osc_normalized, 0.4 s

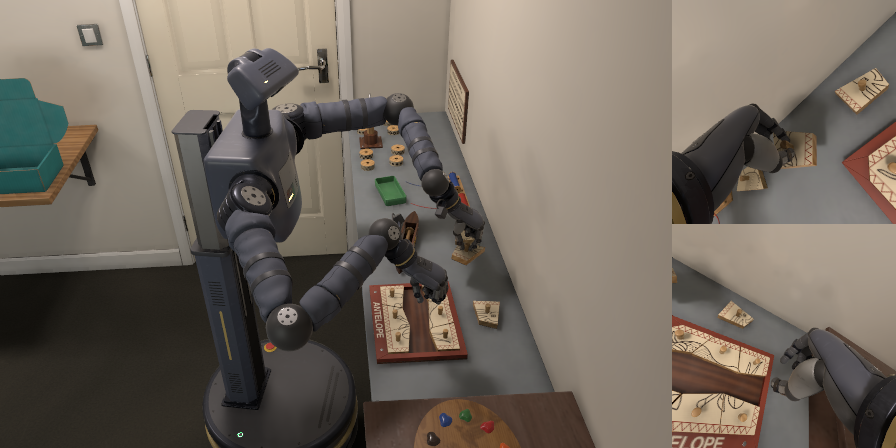R 506 -233 943, 1 0 -100, 100 -3 1, 15, tips 15 26 125, 15 67 125, 7 43 74, -10 40 66, -21 39 60. L 598 64 885, -4 1 -100, -100 -3 4, 1, tips 15 -35 124, 17 -58 125, 6 -45 63, -10 -42 56, -22 -41 51. Base. Camera 527 -1388 1976, -17 80 -57, 98 17 -5

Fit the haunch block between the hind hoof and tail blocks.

[-0.027, -0.090, 0.004, 0.005, 0.007, 0.026, 0.69, 0.000, 0.000, 0.000, 0.000, 0.000, 0.000, 0.000, 0.000, 0.000, 0.000, 0.000, 0.000, 0.000, 0.000, 0.000, -0.159, -0.162, 0.002, -0.044, 0.051, -0.761, 0.99, 0.000, 0.000, 0.000, 0.000, 0.000, 0.000, 0.000, 0.000, 0.000, 0.000, 0.000, 0.000, 0.000, 0.000, 0.000, 0.000, 0.000, 0.000]
